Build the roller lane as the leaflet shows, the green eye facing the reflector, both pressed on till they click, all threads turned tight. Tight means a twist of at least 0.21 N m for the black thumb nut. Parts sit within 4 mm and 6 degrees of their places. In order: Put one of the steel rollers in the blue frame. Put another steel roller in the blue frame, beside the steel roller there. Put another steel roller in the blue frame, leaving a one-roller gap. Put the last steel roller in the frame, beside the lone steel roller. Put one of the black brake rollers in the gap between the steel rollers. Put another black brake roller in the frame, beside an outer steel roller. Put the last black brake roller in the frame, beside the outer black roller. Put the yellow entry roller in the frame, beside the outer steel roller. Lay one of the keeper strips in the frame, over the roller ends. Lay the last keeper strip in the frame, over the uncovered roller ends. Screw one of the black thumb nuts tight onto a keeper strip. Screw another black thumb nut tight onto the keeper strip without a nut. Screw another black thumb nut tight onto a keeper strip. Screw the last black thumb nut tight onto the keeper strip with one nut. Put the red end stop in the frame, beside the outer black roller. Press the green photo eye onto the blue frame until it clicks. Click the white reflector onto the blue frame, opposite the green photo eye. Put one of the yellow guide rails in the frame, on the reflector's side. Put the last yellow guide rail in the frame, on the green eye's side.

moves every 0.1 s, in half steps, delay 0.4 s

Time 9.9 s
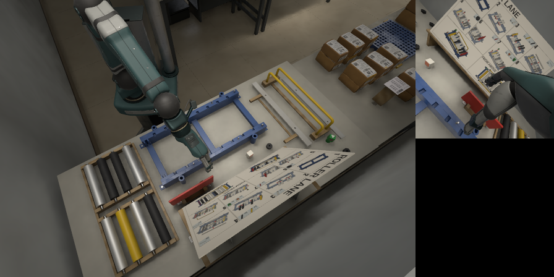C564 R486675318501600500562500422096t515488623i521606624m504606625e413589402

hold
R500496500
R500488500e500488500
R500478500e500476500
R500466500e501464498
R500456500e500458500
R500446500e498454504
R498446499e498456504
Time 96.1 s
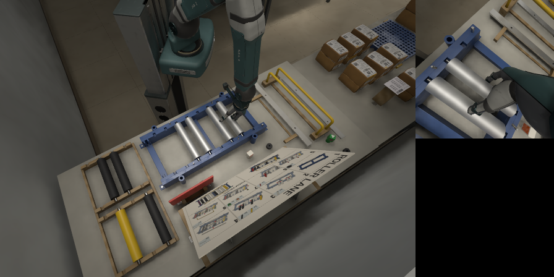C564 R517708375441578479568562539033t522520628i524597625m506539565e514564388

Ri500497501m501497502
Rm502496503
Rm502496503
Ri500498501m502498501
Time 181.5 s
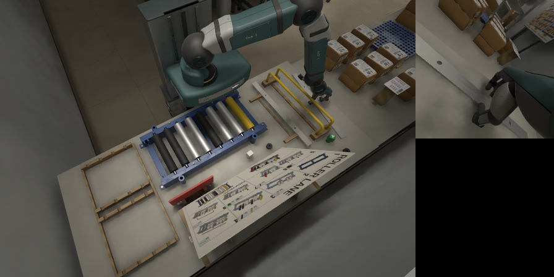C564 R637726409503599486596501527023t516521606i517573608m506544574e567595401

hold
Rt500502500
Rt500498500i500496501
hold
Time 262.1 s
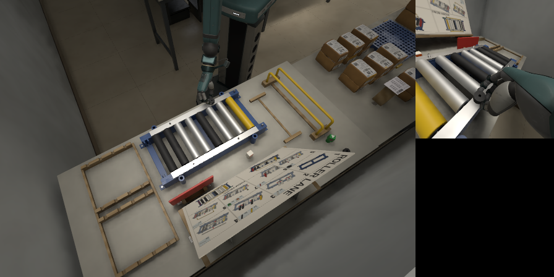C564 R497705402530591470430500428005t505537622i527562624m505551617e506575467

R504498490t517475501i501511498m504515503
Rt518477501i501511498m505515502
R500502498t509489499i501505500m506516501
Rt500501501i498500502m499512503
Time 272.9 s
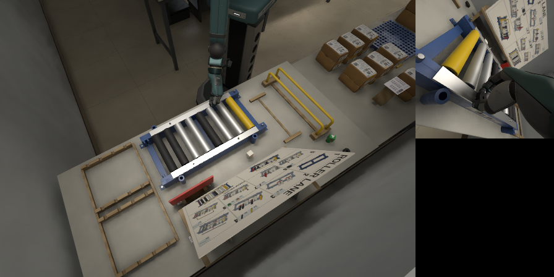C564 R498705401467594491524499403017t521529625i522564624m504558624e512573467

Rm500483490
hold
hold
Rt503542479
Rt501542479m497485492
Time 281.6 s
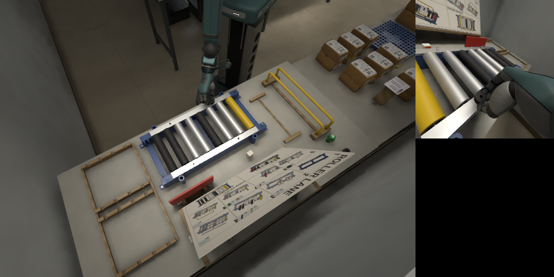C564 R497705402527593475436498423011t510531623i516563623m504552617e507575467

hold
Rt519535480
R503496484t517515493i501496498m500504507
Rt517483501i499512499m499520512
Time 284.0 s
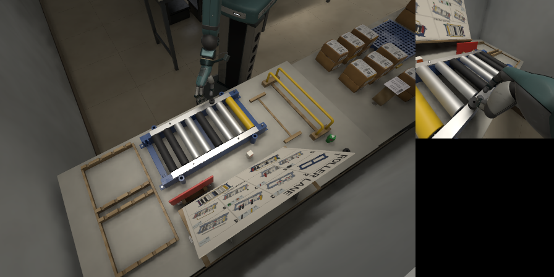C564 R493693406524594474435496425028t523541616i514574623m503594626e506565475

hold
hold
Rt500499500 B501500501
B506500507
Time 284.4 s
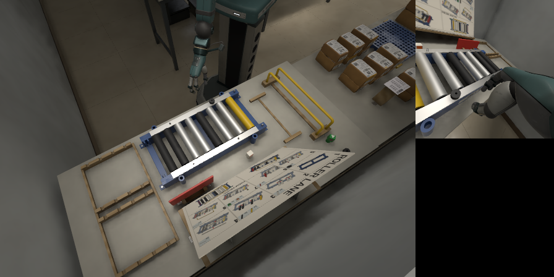C564 R486689412515598484442496418046t520523624i520573625m503594626e505560482

B517500520
R501502496 B530501535
B542502549
B552503559
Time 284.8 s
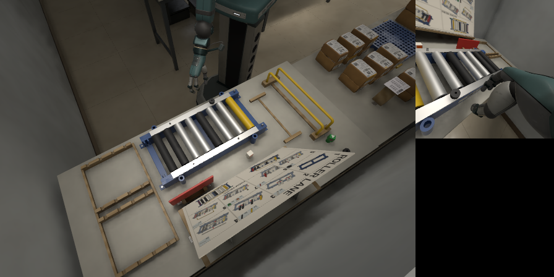C564 R487688412516598484443496418047t520521624i521573625m503594626e505560481

B560503567
R501502498 B564504572
R503502499500498500500 B567505577
R503500499 B567505577
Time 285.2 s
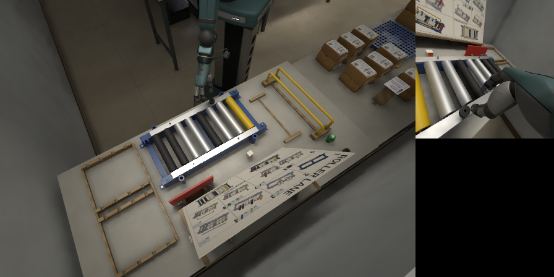C564 R497689393518597486454496411048t520521624i521573625m503594626e505560464

B564504572
R500500500500500500500 B558504565
R501498503 B550503558
R500498503 B540502546
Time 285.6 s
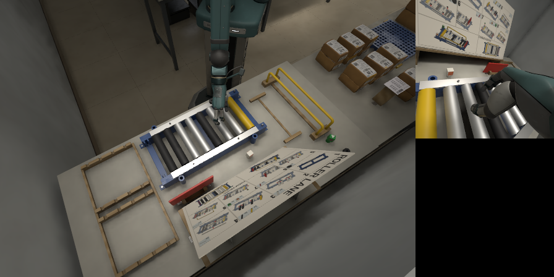C564 R517689365520598491475496403048t520521624i521573625m503594626e510560436

B529501532
R497498503 B517501519
B506501510
R497498503 B500501515
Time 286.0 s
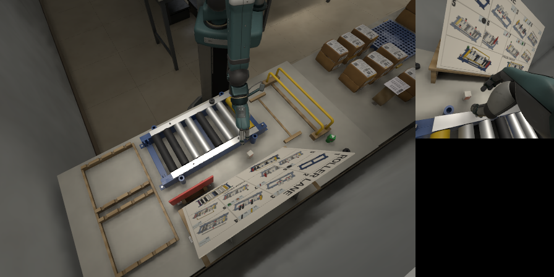C564 R537689346521598494492496400048t520521624i521573625m503594626e518560416

R500498503 B499501531
B500501550
B500501562
R501500499 B500501569
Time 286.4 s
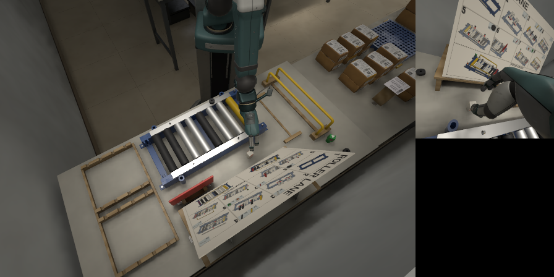C564 R542689343521598495496496400048t520521624i521573625m503594626e520560412

B500501571
R501500502 B500501569
B500501562
R500500500 B500501550
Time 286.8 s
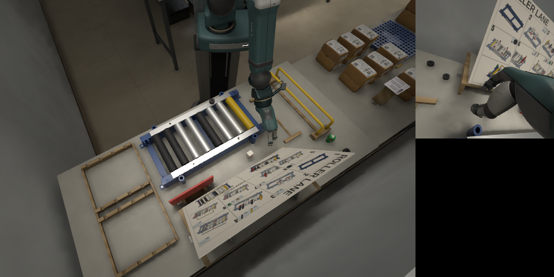C564 R565689351522598499512496401048t520521624i521573625m503594626e532560415

R497500499 B499501534
B499501516
R497500499
hold
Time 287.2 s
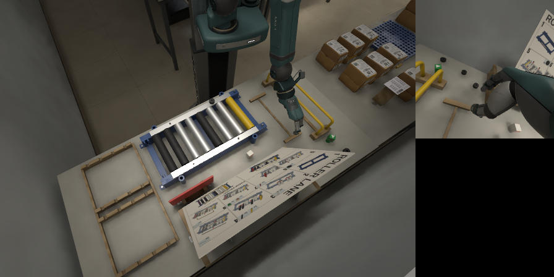C564 R588689363522598503530496405048t520521624i521573625m503594626e544560420

R499500498
hold
hold
R506512477500496504500t495497500i503503500m504498499 B500500500
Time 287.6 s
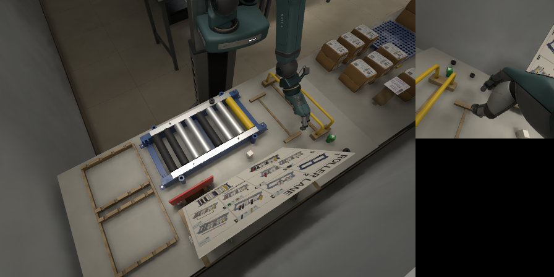C564 R591689365522598503533496406048t520521624i521573625m503594626e545560421

R513526449498492510500m504490499
R519542421495488513500m503489499
R524550403495486516500m500488499
R524554395495484518500t500503500i500499500m500499500
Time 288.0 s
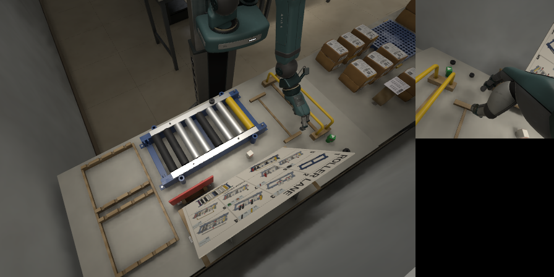C564 R591689364520598503533496406048t519520624i521573625m504593626e546561420

R521554394495484518500t501514497i500493499m500497499
R517550409495486513500t500502500i500499500m500498500
R511544432496488511500t500495501i500503501m500495501
R505536462m500496501
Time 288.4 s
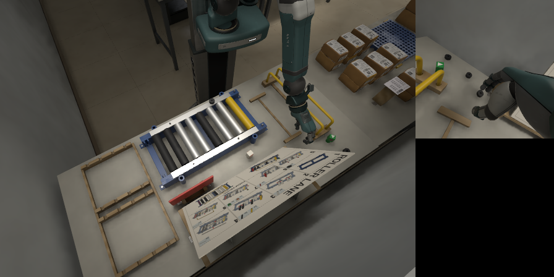C564 R595699345509600502543498410045t515519624i524576625m506581625e550574409

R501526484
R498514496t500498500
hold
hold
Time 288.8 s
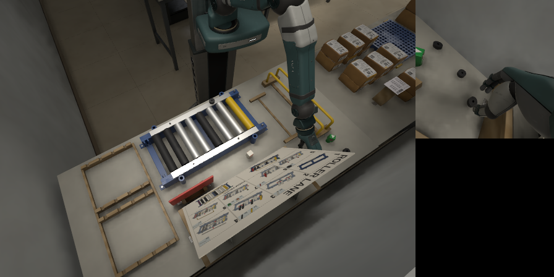C564 R598709330500600501550501413042t515519625i524576626m506577626e552587401

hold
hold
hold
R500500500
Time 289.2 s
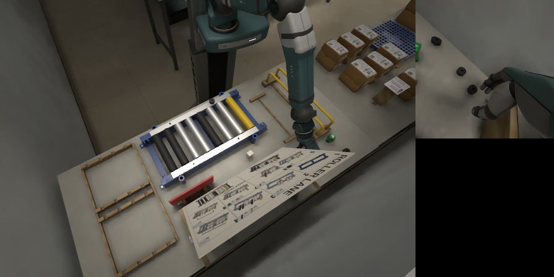C564 R598711330500600500550500413044t515518625i524576626m506576626e553589400

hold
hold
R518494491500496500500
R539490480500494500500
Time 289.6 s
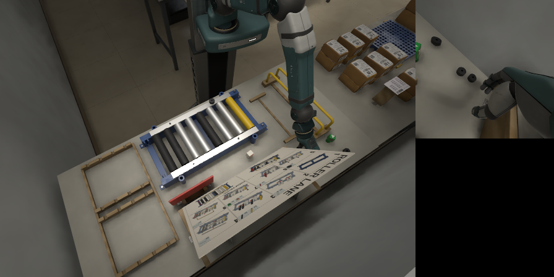C564 R598711330500600500550500413044t515518625i524576626m506576626e553589400

R557486472500494500500
R564488468500494500500
R559494471500494500500
R547506477500494500500
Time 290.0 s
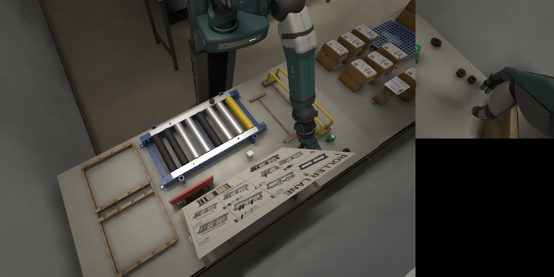C564 R602710328500600500552500414044t515518625i524576626m506576626e554590400

R527512487
R511514495
hold
R500504500
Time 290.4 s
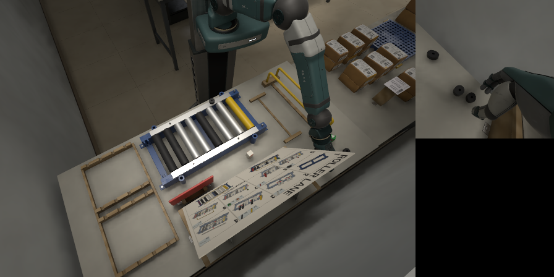C564 R613709322499600501555501417044t515518625i524576626m506576626e558598399

hold
hold
R498514501499500498500
R499528503
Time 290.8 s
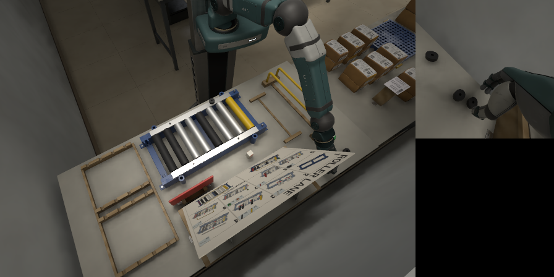C564 R615711321499600500556501417044t515518625i524576626m506576626e559600399

R499538503
R500536500
R500532500
R500522500
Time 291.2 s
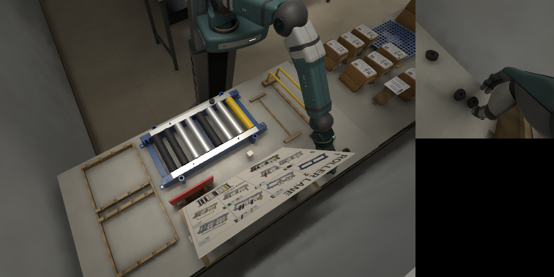C564 R615714322500600500555500417044t515518625i524576626m506576626e559602398

R500512500
hold
hold
Rt500505500i500494500m500494500
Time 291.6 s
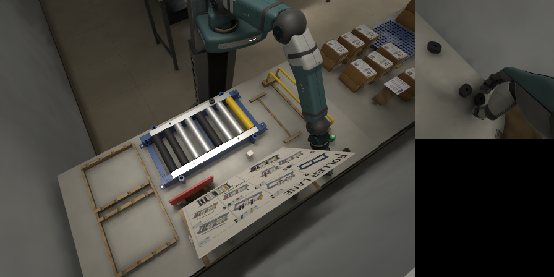C564 R615720322500600500555500417044t515518625i524576626m506576626e560607397

hold
Rt500505500i500494500m500494500
Rt500505500i500494500m500494500
Rt500504500i500494500m500494500
Rt500505500i500493500m500494500
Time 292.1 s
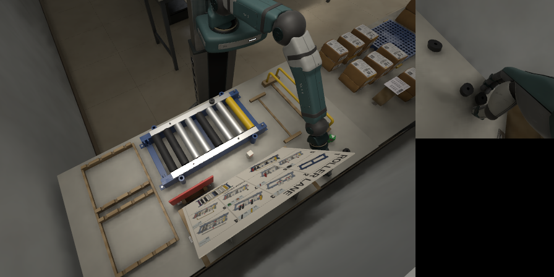C564 R615721322500600500555500417038t515520625i524573626m506573626e560608397

Rt500505500i500493500m500494500
Rt500502500i500493500m500494500
Rt500505499i500497499m500498499
Rt501514496i499495497m500496497
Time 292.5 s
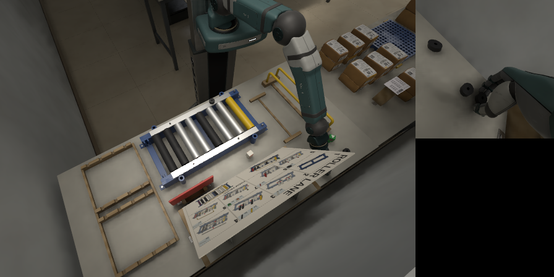C564 R615721322500600500555500417024t515526625i524565626m506565626e560608397

Rt502522494i498493497m499493496
Rt502521493i498491497m499491496
Rt502520494i498489497m499490496
hold
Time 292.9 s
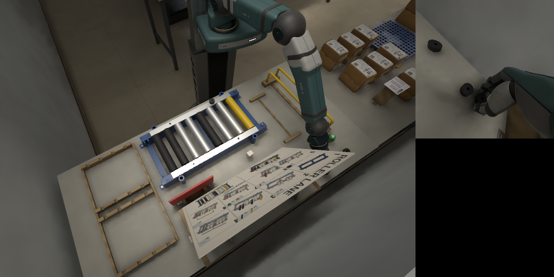C564 R615721322500600500555500417021t515526625i524561626m506562626e560608397

Rt501519494
hold
hold
R500484500
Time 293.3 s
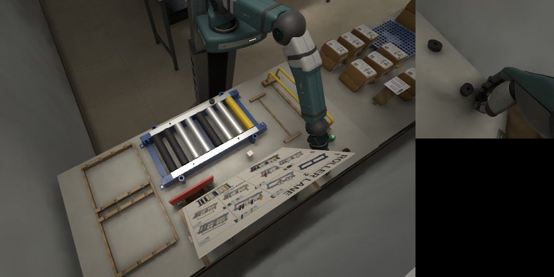C564 R615721322500600500555500417019t516529624i524562626m506563625e560608397

R496464502
R484442512500502500500
R469430527
R448434544500504500500
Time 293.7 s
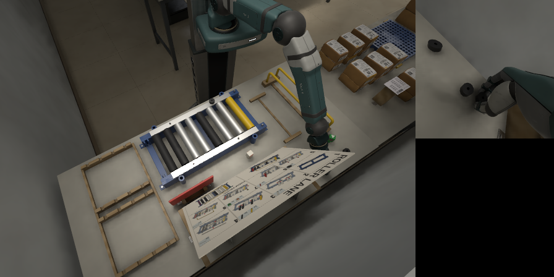C564 R615720322500600500555500417019t515528624i524562626m505563625e560607398

R428444558500504500500
R417454561500506500500
R411456560501508502500
R404462554503510501500
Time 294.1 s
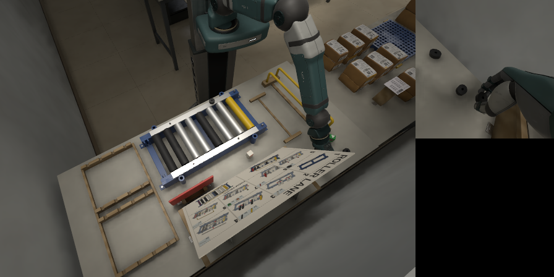C564 R609707327500600499554499416019t515528624i524562626m505563625e556591401

R399466548503512501500
R396472543501514502500
R393476537501516502500
R390480530500518500500
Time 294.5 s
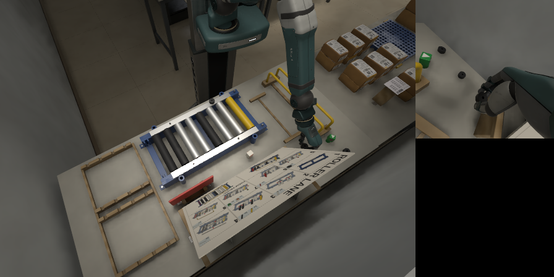C564 R591698339501600499549499413019t515528624i524562626m505563625e548574407

R386486523501522502500
R381492517503524501500
R381496512501524502500
R382500505501524502500
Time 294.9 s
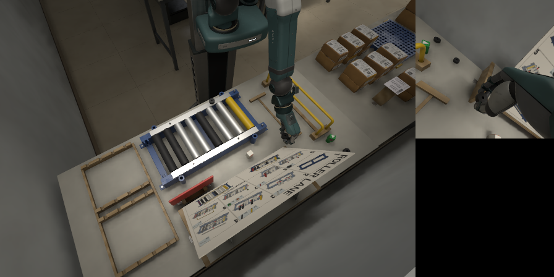C564 R569692347501600499539499408019t515528624i524562626m505563625e537563412

R382504501501526502500
R393510500500524500500
R410518502500520500500
R443524502501512502500
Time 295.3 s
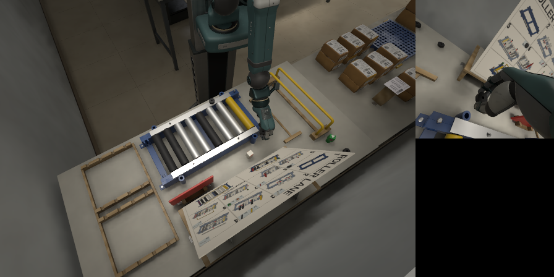C564 R546691351500600499523499403019t515528624i524562626m505563625e527559414

R473524500
R491516500
hold
hold
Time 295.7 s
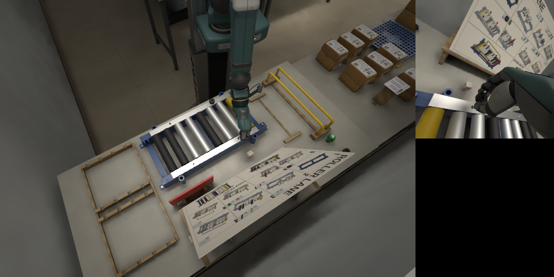C564 R529695351500600500509500400019t515528624i524562626m505563625e519560411

hold
R500514500500502500500
R503528501
R503530501
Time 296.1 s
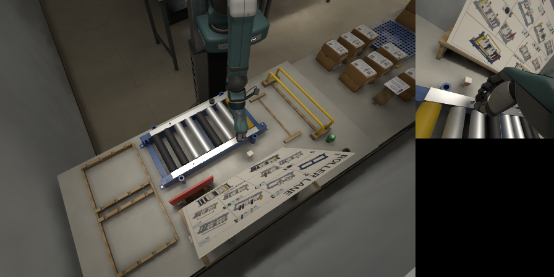C564 R528697351500600500509500400019t515528624i524562626m505563625e519561410

R502520499500500500500
hold
hold
Rt500519494i498488496m501490496
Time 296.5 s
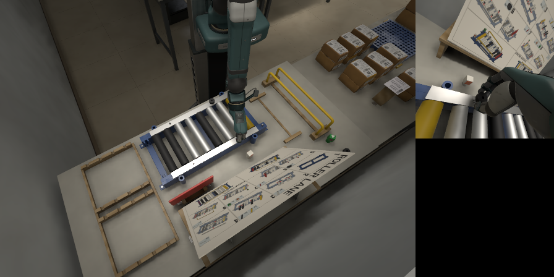C564 R528701351500600500508500400019t515528624i524562626m505563625e519564407

hold
R500502500t500515496i499491497m500493497
R498506501t501505499i500497499m499497499
R498508501t501499500i500502500m499501500
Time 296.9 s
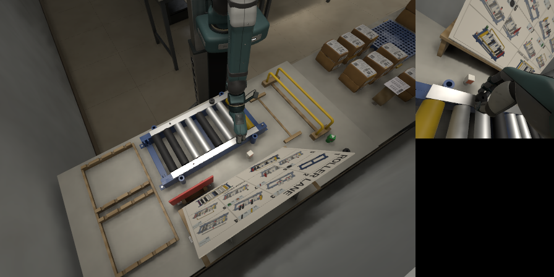C564 R528702351500600500508500400019t515528624i524562626m506563625e519565406

Rt501497500i499504500m499503500
R500502500t500495500i499505500m499505500
R499500494493500499500t500490499i500513499m500511499
R498500487486500498500t500494500i500511500m501508500
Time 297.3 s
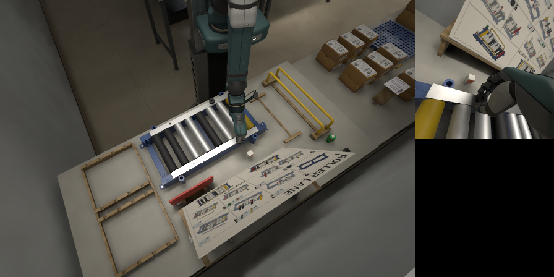C564 R528703351500600500508500400021t515527624i524563626m506564626e519566405

R498500487488500499500i500506500
R503498487i501500500
R517498485497496499500t500501500i500499500
R532500480500494500500t500503500i500499500
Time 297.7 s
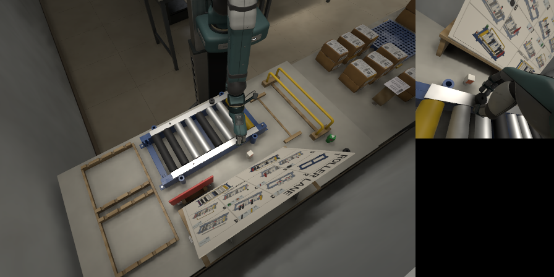C564 R528703350501600495508495400040t515519624i524575625m506573625e519567404

R528500466500494500500t501506500
R512500456t502509500
R489500456498504501500t499512499
R470500466500508500500t495512499
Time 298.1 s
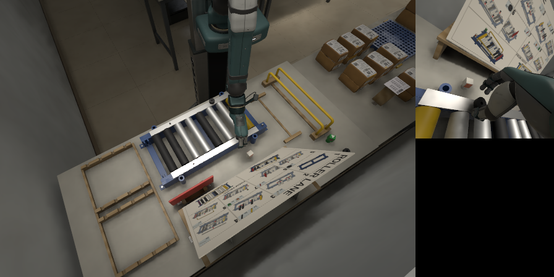C564 R531703347501600493511493401047t514513625i524575626m506574626e521568403

R459500489500510500500t493508499
R459500511500508500500t494502499
R473500531t498497500
R489500541t500495500
